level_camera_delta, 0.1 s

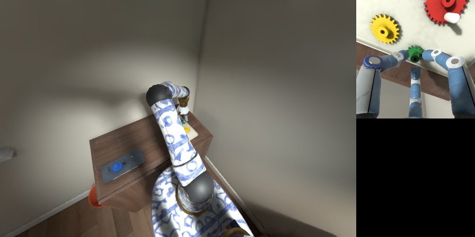R 34 698 608, 0 100 -1, -51 1 86, 27, tips 0 -21 147, 18 11 147, -18 11 147. Base. Camera 754, 0 75 66, 100 0 0

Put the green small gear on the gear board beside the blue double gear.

R506503506502500500499t500500500i500500500m500500500
